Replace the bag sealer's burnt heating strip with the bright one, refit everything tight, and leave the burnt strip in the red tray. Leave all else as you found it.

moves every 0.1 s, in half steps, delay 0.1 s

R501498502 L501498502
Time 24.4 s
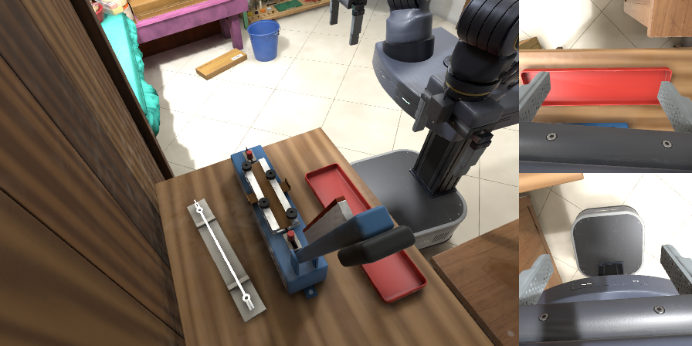C550 R544601449500600500474500597110e574528520 L571610349500600500526500403110e635527387

B503501502
B512505507
B524511513
B536516520
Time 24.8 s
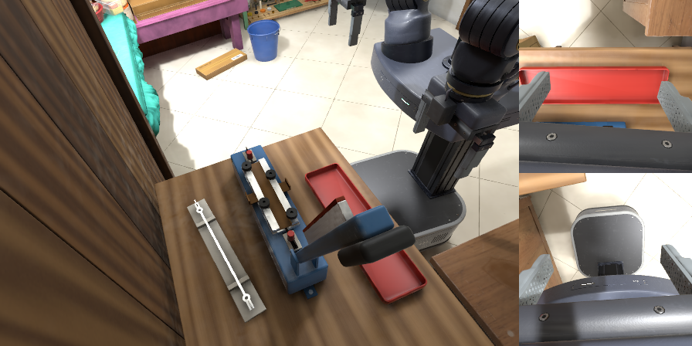C550 R542600446500600500473500596110e571528518 L570610347500600500527500404110e634527385

B544520525
R500500500 B552523530
B555525531
B557526532
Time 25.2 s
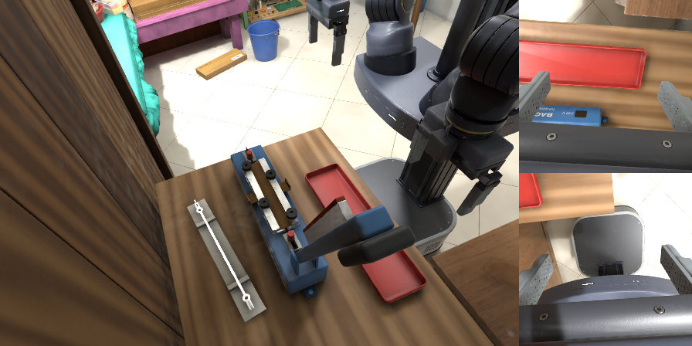C550 R527601423500600500465500594110e553528500 L563610327500600500535500406110e625527372

B556526532
B551523530
B544520526
B537517522
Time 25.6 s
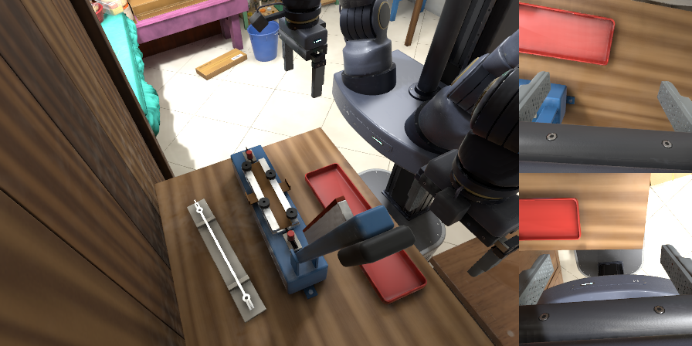C550 R512601396500600500457500590110e530528475 L557610304500600500544500410110e615527355

B526511515
B516506509
hold
hold
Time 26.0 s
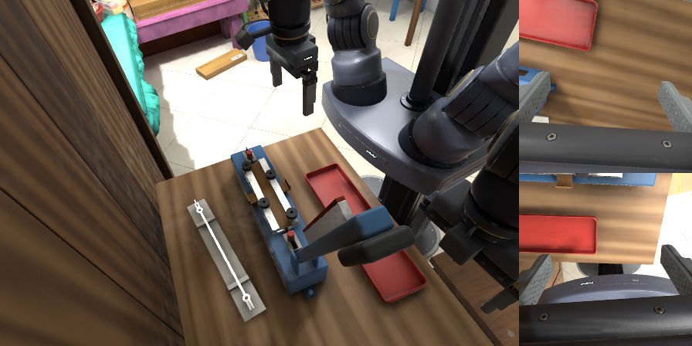C550 R507601384500600500453500588110e520528461 L555610294500600500547500412110e610527345

hold
hold
hold
hold
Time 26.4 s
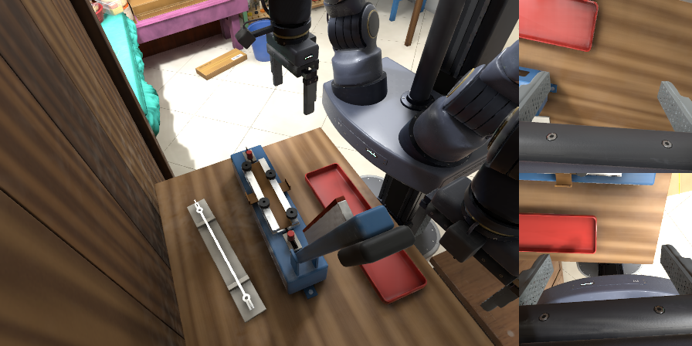C550 R507600385500600500453500588110e520528461 L556610295500600500547500412110e610527345

hold
R491512492500504500460 L497516505500524500500
R476530479500508500460 L491536511500550500500
R460548463500516500460 L486552515500578500500
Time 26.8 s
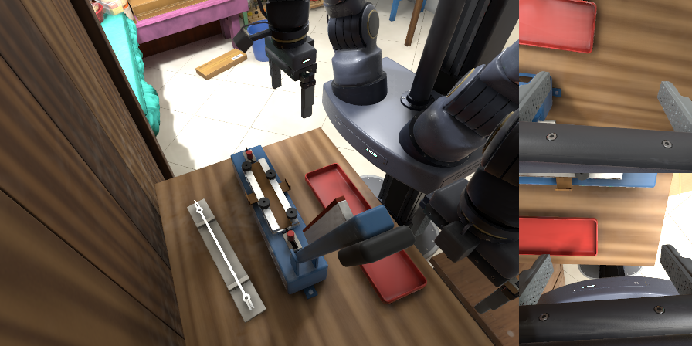C550 R505603383500600500455500589110e519528460 L555613295500600500536500407110e609527345

R452560454500524500500 L485560516500602500500
R448566450498532501460 L485564516498610501500
R449570451498538501460 L486564518498612501500
R460564463498534501467 L486558518500612500500
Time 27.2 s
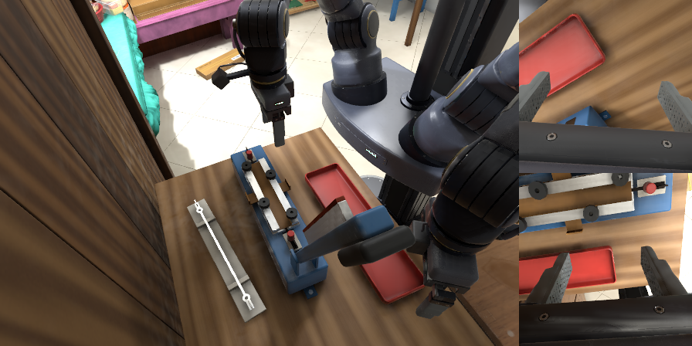C550 R494616373500600500474500597063e512534448 L551626298500600500462500408110e606528340

R473554476498528501500 L489552515500608500500
R485542486498520501500 L489540512501590502500
R495530497498512501500 L495526510500564500500
R500514503 L498510507498534501500
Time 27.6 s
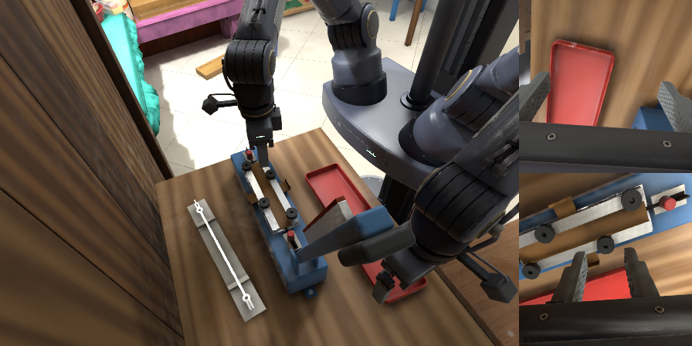C550 R489628368500600500492500600037e508539438 L549637300500600501410500456110e602531335

hold
hold
L500498503500500500500
hold
hold
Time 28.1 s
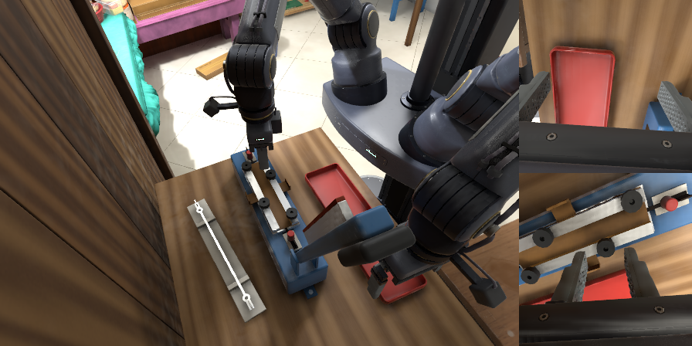C550 R489629368500600500493500600037e508540438 L549638301500600500406500465110e601531334

L501498502
hold
R501498504 L503498503
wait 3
R505512503
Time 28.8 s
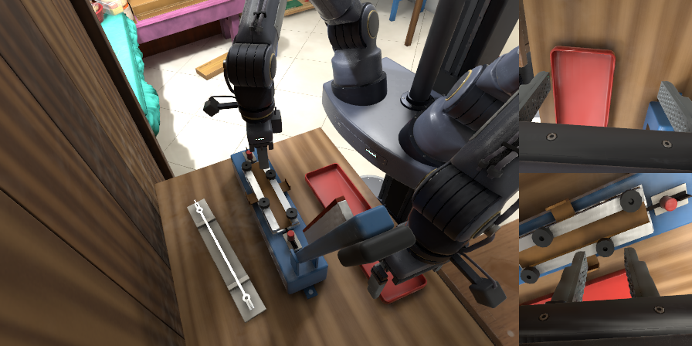C550 R489629368500600500493500600037e508539438 L549638301500600500406500465110e602531334

R510526502500504500500
R510528502500516500500
R510522502500534500500
R508518503500566500500
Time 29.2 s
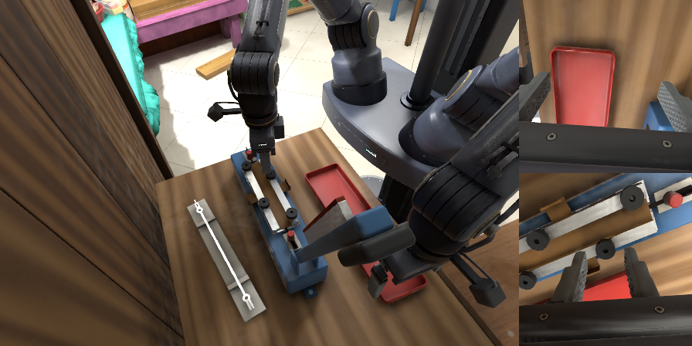C550 R490633368500600500499500600037e508540437 L549638301500600500406500465110e602531334

R507516502500596500500e517496483
R505518503500610500500
R503518503500610500500
R504518502498604501500
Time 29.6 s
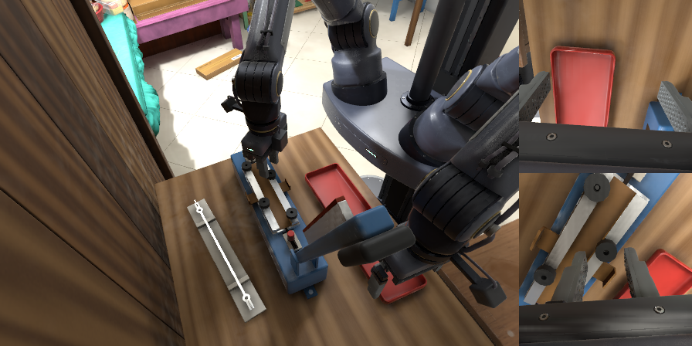C550 R492637368500600500559500581037e512539433 L549638301500600500406500465110e602531334

R504518502498592501500
R503518503500560500500
R500518503500526500475
R500512503
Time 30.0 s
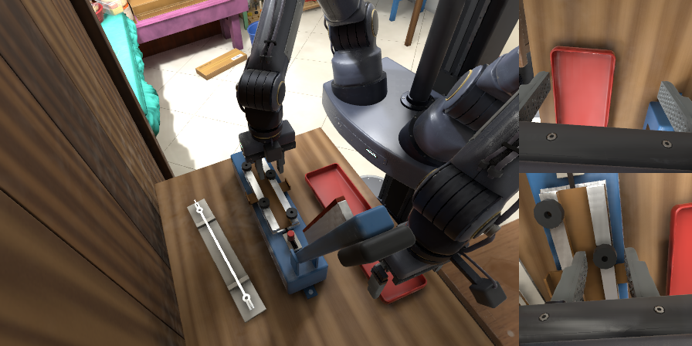C550 R492642368500600500596500529037e517539428 L549638301500600500406500465110e602531334

hold
R501498502500500500500
hold
hold
hold
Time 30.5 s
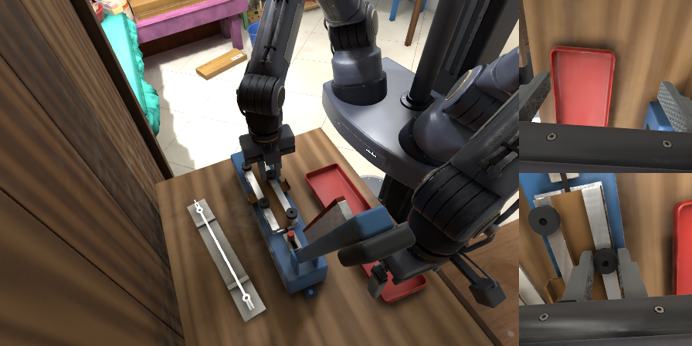C550 R492643368500600500597500526024e517539427 L549638301500600500406500465110e602531334

hold
R503498503499454498500
R503498503499408498500
R503498503500390500500e460512522
R503498503499386498500
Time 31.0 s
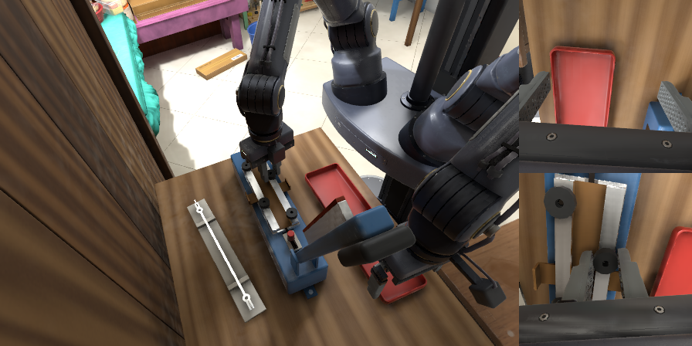C550 R492643368500600500583500555024e514540429 L549638301500600500406500465110e602531334

R503498503499388498500
R503498503500390500500
R503498503500392500500
R503498503500388500500
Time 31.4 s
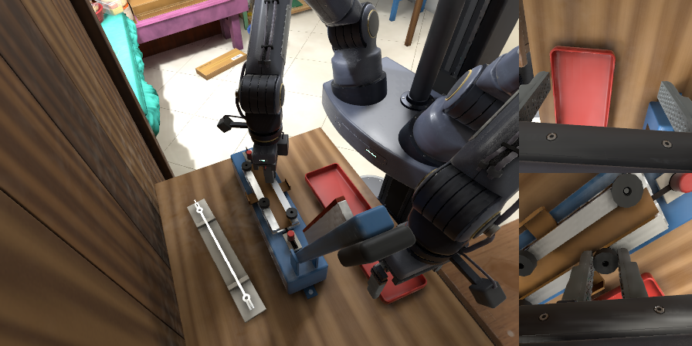C550 R492643368500600500504500600024e507543433 L549638301500600500406500465110e602531334

R503498503502388499500
R503498503502392499500
R501498504502390499500e466524516
R501498504502390499500
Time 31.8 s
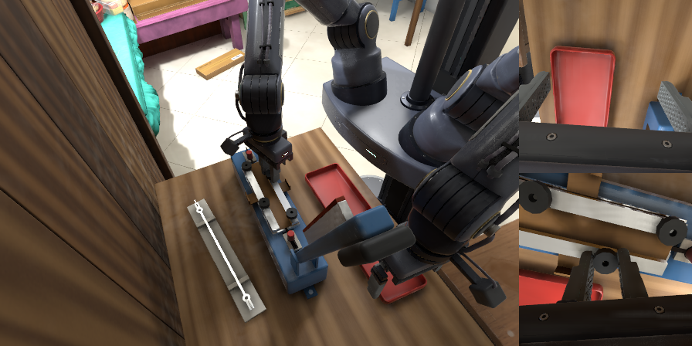C550 R492643368500600500429500570024e501546436 L549638301500600500406500465110e602531334

R501498504502388499500
R501498504502390499500
R501496504500388500500
R501496504500388500500e472528511
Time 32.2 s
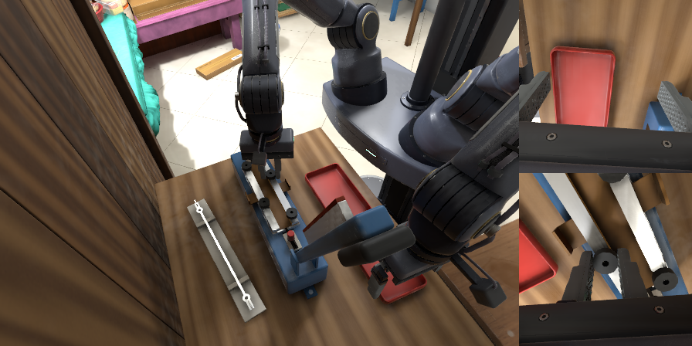C550 R492643368500600500400500494024e495551439 L549638301500600500406500465110e602531334

R501496504502390499500
R501496504502388499500
R501496504500388500500
R501496504500390500500
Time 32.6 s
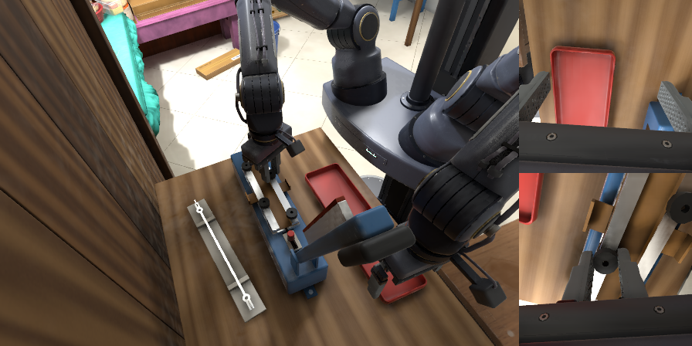C550 R492643368500600500437500422024e490556441 L549638301500600500406500465110e602531334

R501496504502388499500e477530507
R501496504502390499500
R500496503500390500500
R500496503500398500510
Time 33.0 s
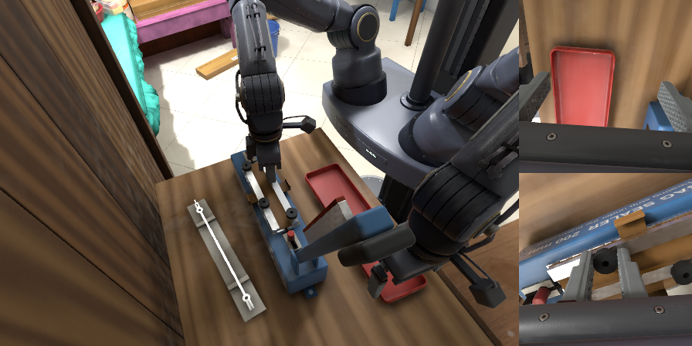C550 R492643368500600500506500400024e485561443 L549638301500600500406500465110e602531334

R500496503500432500500
R500496503500478500500
R500496503500536500500e502498499
R503500503500586500500
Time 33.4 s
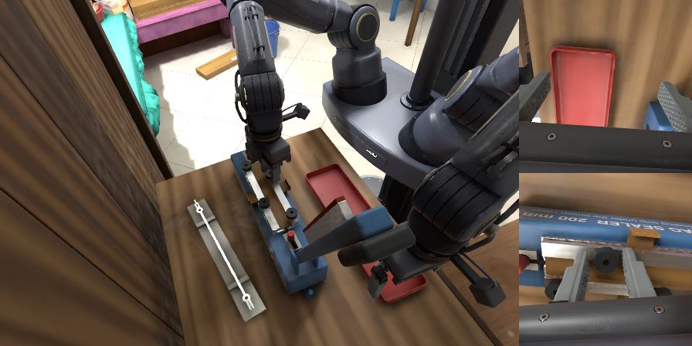C550 R492643368500600500549500413034e484564443 L549638301500600500406500465110e602531334

R503500503500606500500
R501500502500612500500
R501498502500610500500e516480491
R501498502500612500500
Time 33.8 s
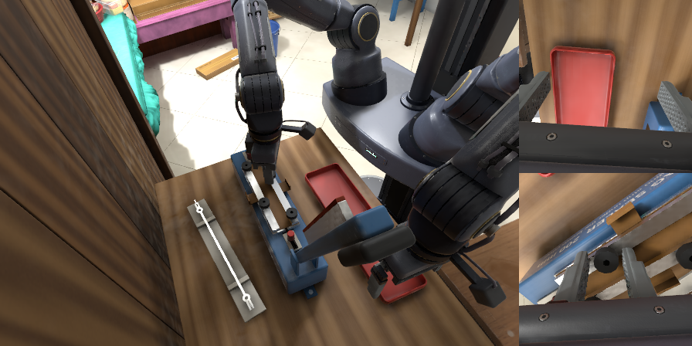C550 R492643368500600500484500401034e487559442 L549638301500600500406500465110e602531334

R500498503500610500500
R501498502500610500500
R501498502500612500500
R501498504500610500500e519482491
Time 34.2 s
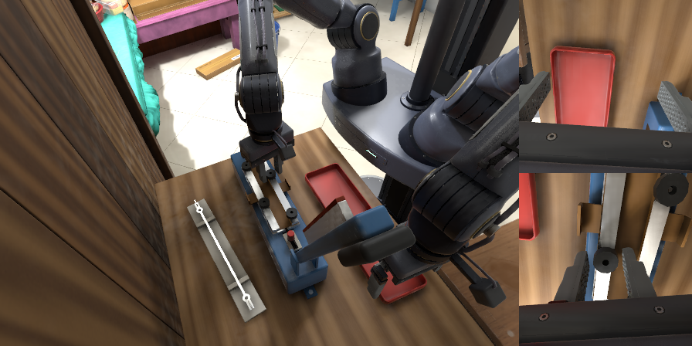C550 R492643368500600500416500446034e491554440 L549638301500600500406500465110e602531334

R501498504500610500500
R501498502500610500500
R501498502500612500500
R501500502500610500500
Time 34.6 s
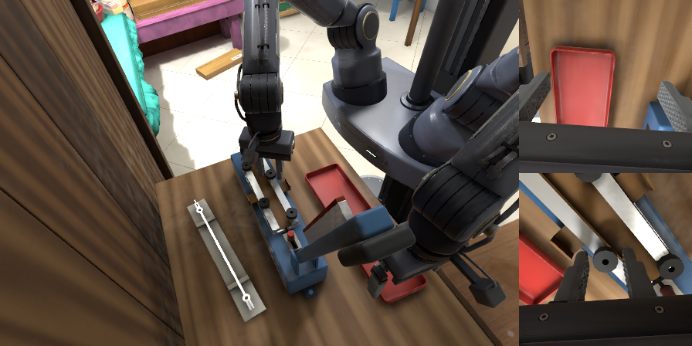C550 R492643368500600500407500536034e496550438 L549638301500600500406500465110e602531334

R500500503500610500500e522484489
R500498503500610500500
R501498502500610500500
R501498502500612500500
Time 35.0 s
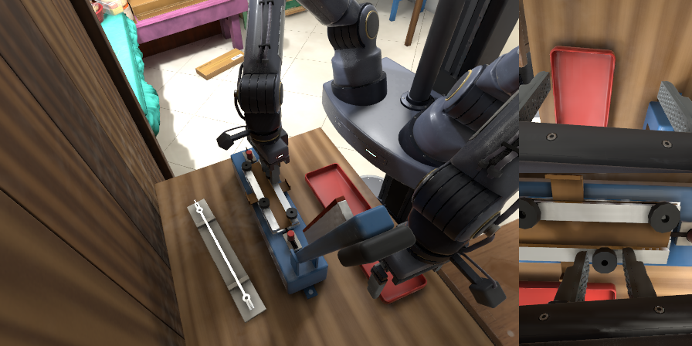C550 R492643368501600500464500593034e502545436 L549638301500600500406500465110e602531334

R501498502500612500500e525486486
R501498504501612502500
R501498504501610502500
R501498502498610501500
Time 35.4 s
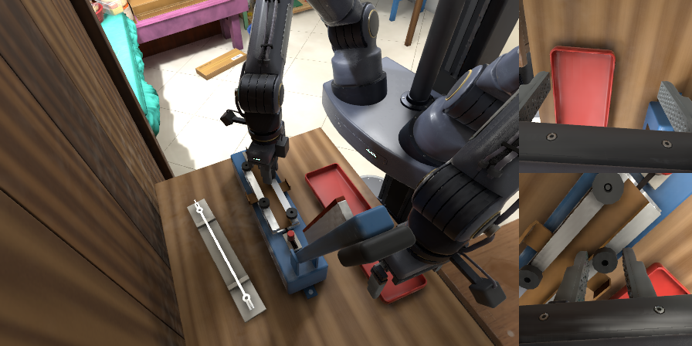C550 R492643368500600500544500590034e508542432 L549638301500600500406500465110e601531334

R501500502498612501500
R500500503500606500478e525494483
R500498503500570500500
R500498503500522500500 L500496503
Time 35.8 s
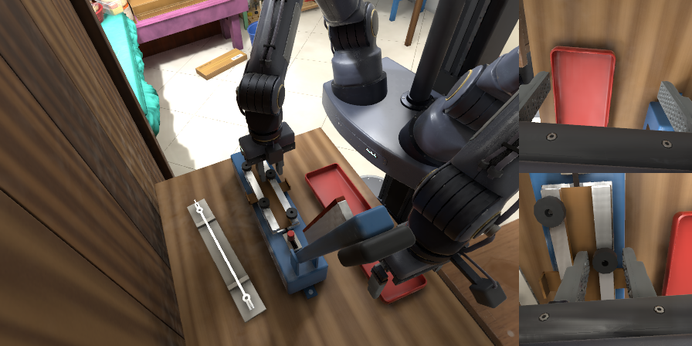C550 R492643368500600500592500539034e515539428 L549638301500600500406500465110e601531334

R501498504500462500500
R503500503500414500500
R503498503500394500500
R503498503500388500500
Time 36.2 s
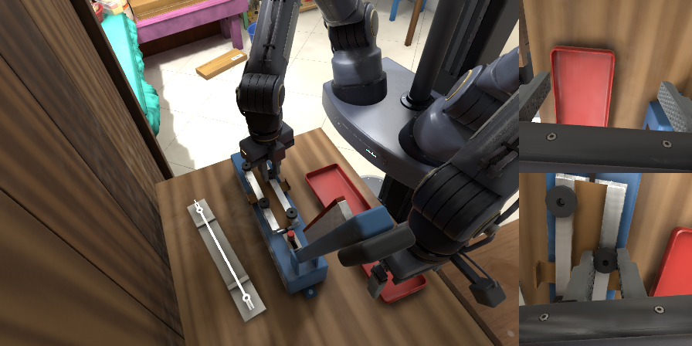C550 R492643368500600500577500564023e514540429 L549638301500600500406500465110e602531334

R503498503500388500500e462518520
R503498503499388498500
R503498503500388497500
R503498503502390499500
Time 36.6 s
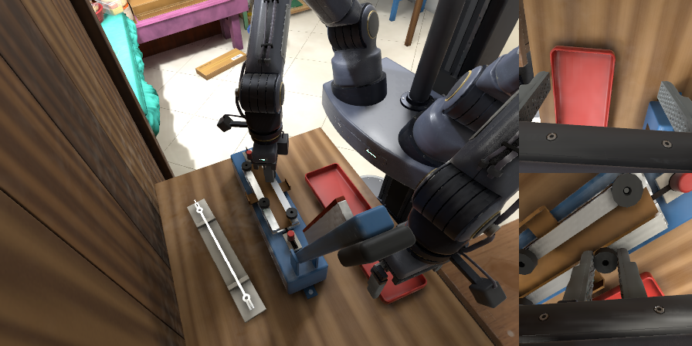C550 R492643368500600500504500600023e506543434 L549638301500600500406500465110e602532335

R503498503500388500500
R501498504500390500500
R501498504500390500500
R501498504500390500500
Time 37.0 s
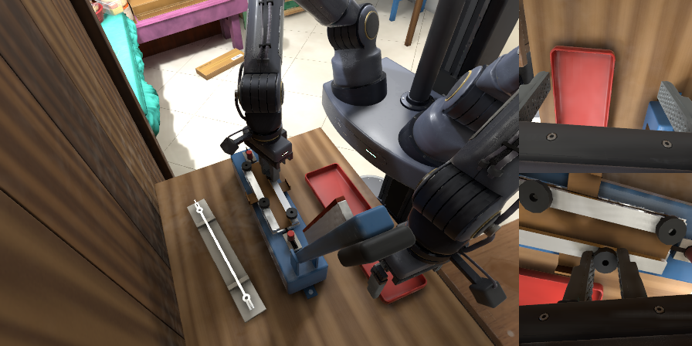C550 R492643368500600500429500570023e501546436 L549638301500600500406500465110e602531335

R501498504502388499500e468526512
R501498504502388499500
R501498504500388500500
R501498504500388500500
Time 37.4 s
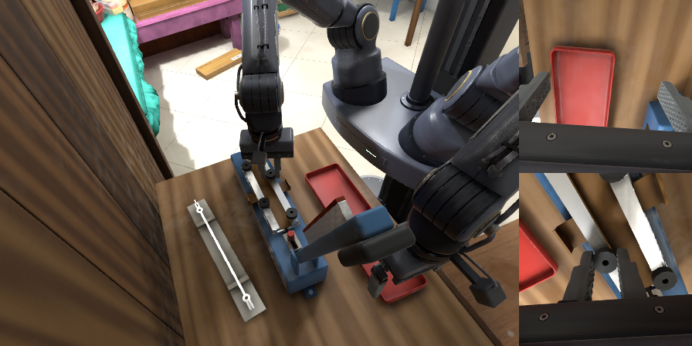C550 R492643368500600500400500493023e495551439 L549638301500600500406500465110e602531335

R501498504500390500500
R501498504500388500500e473530508
R501498504500390500500
R501498504500390500500
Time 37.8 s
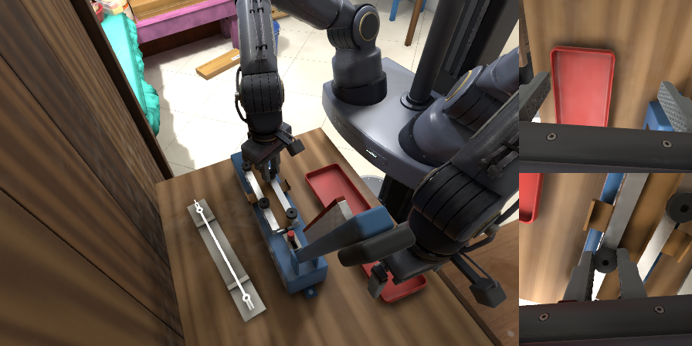C550 R492643368500600500430500429022e490556441 L549638301500600500406500465110e602531334

R501498504500390500500
R501498504500390500500
R501498504500388500500e478532506
R501498504500396500511
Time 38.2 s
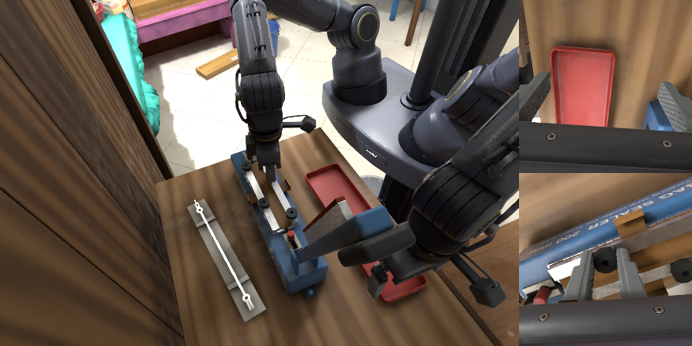C550 R492643368500600500516500401022e486561443 L549638301500600500406500465110e602531334

R500498503500432500500
R500498503500470500500
R501498502500490500500
hold
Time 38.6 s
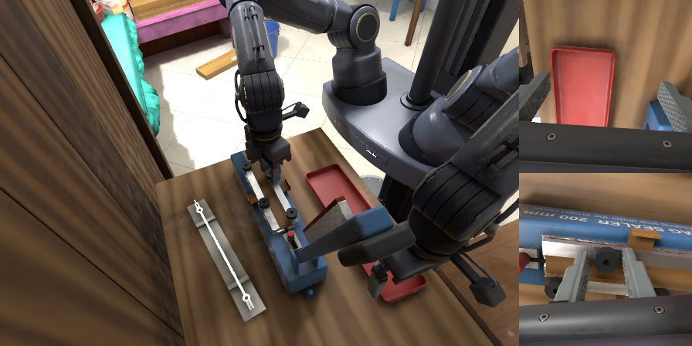C550 R492643368500600500555500417033e483565444 L549638301500600500406500465110e602531335

hold
hold
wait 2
R500500503500548500500
R500500503500594500500
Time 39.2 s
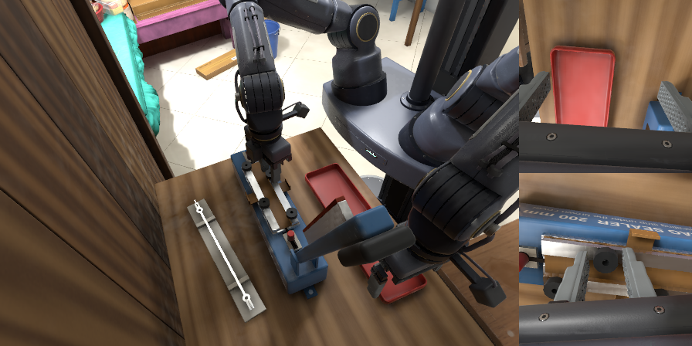C550 R492643368500600500552500415033e483565444 L549638301500600500406500465110e602531334

R503498503500610500500e514478495
R503498503500612500500
R500498503500610500500
R501498502500608500500
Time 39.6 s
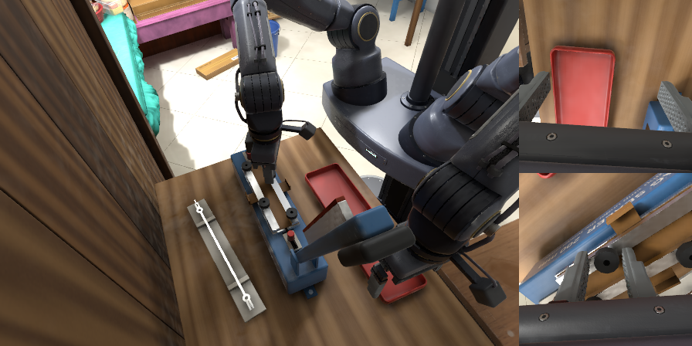C550 R492643368500600500473500404033e486560442 L549638301500600500406500465110e602531334

R501498502500610500500e517480493
R501498502500610500500
R500500503500610500500
R500498503500612500500
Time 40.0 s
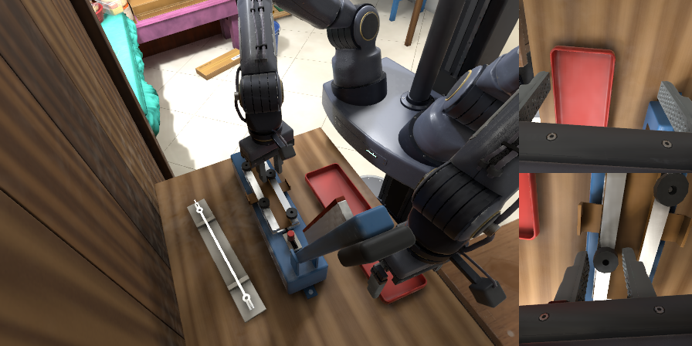C550 R492643368500600500411500455033e491555441 L549638301500600500406500465110e602531334

R503498503500612500500
R501498502500610500500e520482490
R501500502500610500500
R500500503500610500500
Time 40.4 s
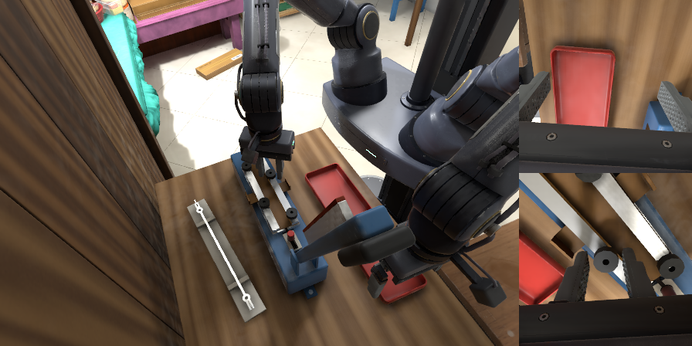C550 R492643368500600500407500536033e496550438 L549638301500600500406500465110e602531334

R501498502500612500500
R501498502500610500500e523484487
R500498503500610500500
R501500504500612500500
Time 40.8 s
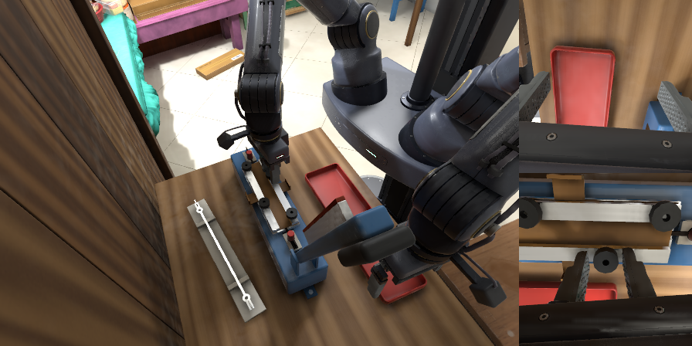C550 R492643368500600500464500593033e502545436 L549638301500600500406500465110e602531334

R503498503500610500500
R501498502500610500500
R500498503500610500500e526490485
R500500503501612502500
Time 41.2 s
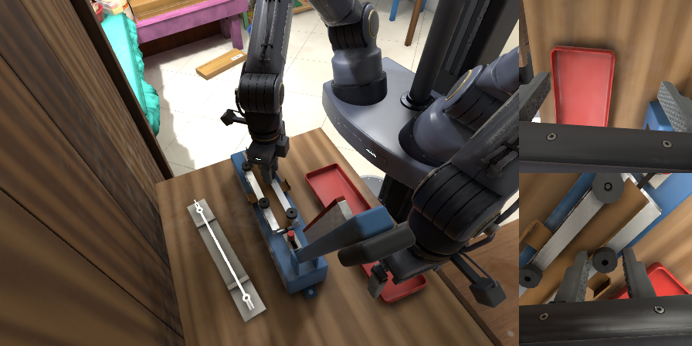C550 R492643368500600500535500594033e508542432 L549638301500600500406500465110e602531334

R500500503500610500500
R501498502500604500479
R503498503500568500500
R501500502500520500500e502500499
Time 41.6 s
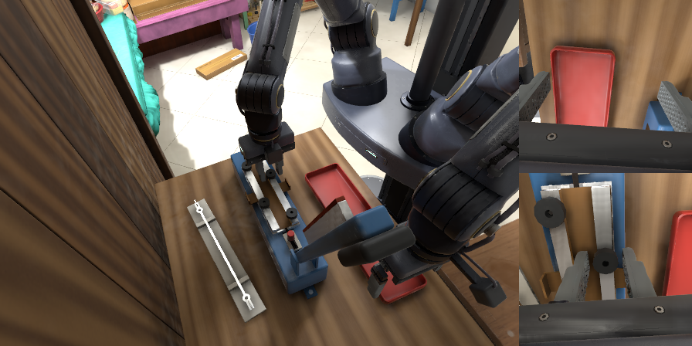C550 R492643368500600500595500532032e515540429 L549638301500600500406500465110e602531334

R500500503500462500500
R501500504500414500500
R501500504500394500500
R501500504500388500500e462514520
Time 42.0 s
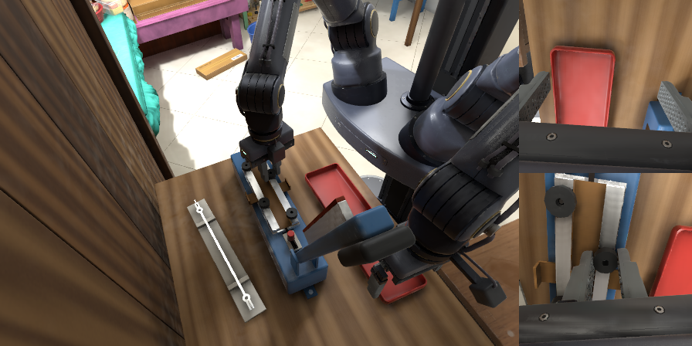C550 R492643368500600500577500564023e513540430 L549638301500600500406500465110e602531334

R501500504500390500500
R501500504500388500500
R501500504500388500500
R501500504499388498500
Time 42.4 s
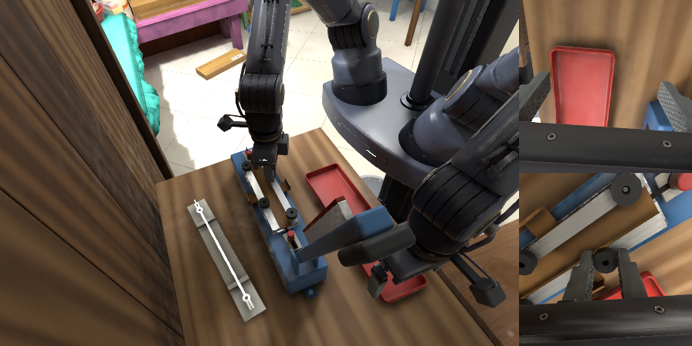C550 R492643368500600500505500600023e506543433 L549638301500600500406500465110e602531334

R501500504499388498500
R501500504500390500500e468522515
R501500504500388500500
R501500504500390500500
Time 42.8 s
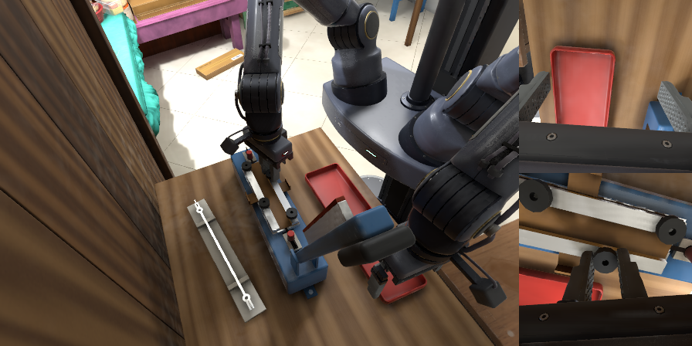C550 R492643368500600500428500569023e500547437 L549638301500600500406500465110e602531334

R501498504500392500500
R501498504500392500500
R501498504500388500500
R501498504502388499500e471530509
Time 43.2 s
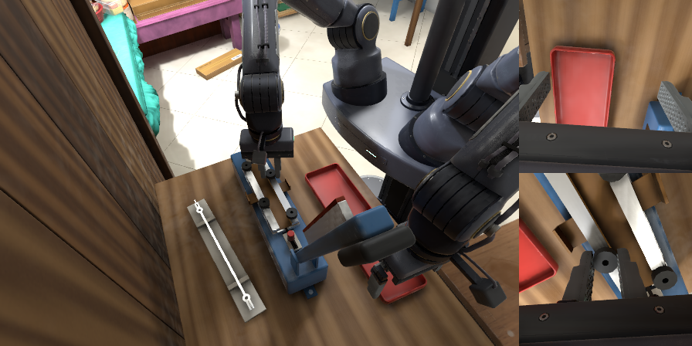C550 R492643368500600500400500494023e495551439 L549638301500600500406500465110e602531334

R501498504502388499500
R501498504500388500500
R501498504500388500500
R501498504500390500500
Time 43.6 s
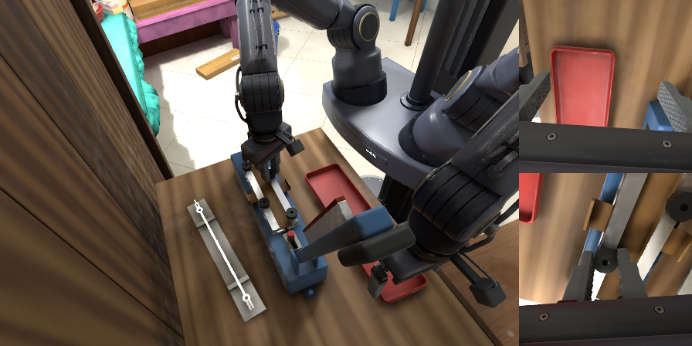C550 R492643368500600500430500429023e490556441 L549638301500600500406500465110e602531335

R501498504500390500500e477530507
R501498504500388500500
R501498504500386500500
R501498504500396500510
